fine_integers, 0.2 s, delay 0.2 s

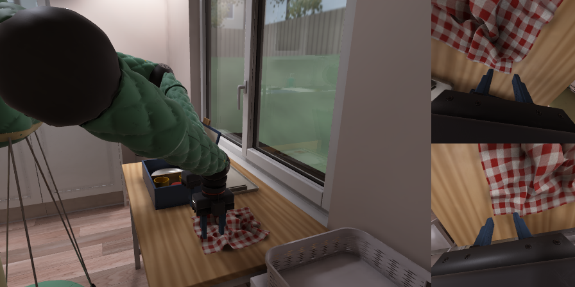R 651 -352 62, -1 0 -100, 100 8 -1, 42. L 658 -167 62, 0 -1 -100, -96 -27 0, 42. Base. Camera 447 -1022 531, 29 92 -28, 95 -30 0
65124,-35237,6248,-21218,-23052,66,4226,65765,-16720,6209,25026,-18953,97,4202,0,0,0

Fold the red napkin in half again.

65182,-35295,2091,-22002,-22469,-98,4226,65960,-16362,1997,24643,-19613,48,4202,-4,0,0
